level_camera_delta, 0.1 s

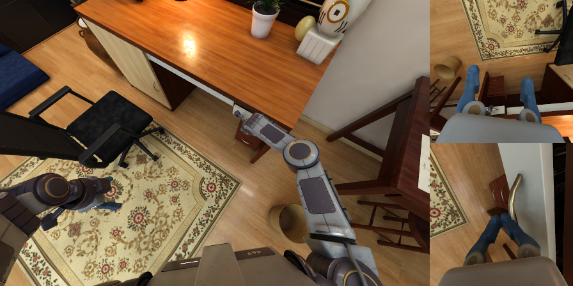R 177 711 377, 12 87 47, 54 -46 70, 0. L -308 451 15, 4 100 5, -50 -2 86, 72. Base. Camera 975, 0 93 36, 100 0 0

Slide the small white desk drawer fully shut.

R517499523503501497500 L500500501500500500500 B500500500
